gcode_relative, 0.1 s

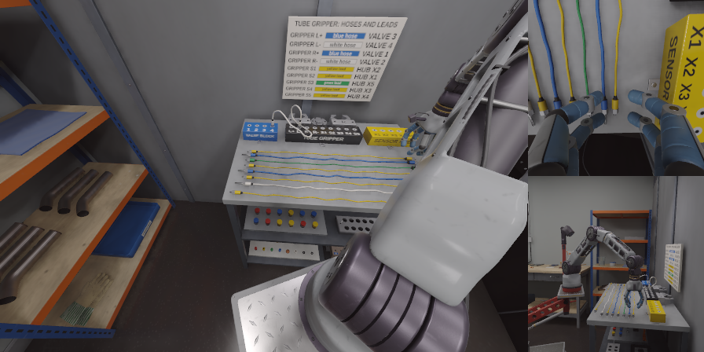R 637 -560 62, 2 3 -100, 93 -36 1, 34, tips 18 -25 146, 18 25 146, -18 25 147, -18 -24 146. Camera 287 166 500, 64 -20 -74, -30 -95 0

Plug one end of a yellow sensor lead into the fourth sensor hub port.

G91 G1 X6.3 Y6.9 Z-4.0 A3.0 B-0.8 C-1.0 S30.6
M100 (thumb) 0.0 3.6 0.1
M100 (index) 0.0 -1.9 0.0
M100 (middle) 0.0 -3.9 -1.0
M100 (ring) 0.0 2.9 0.0
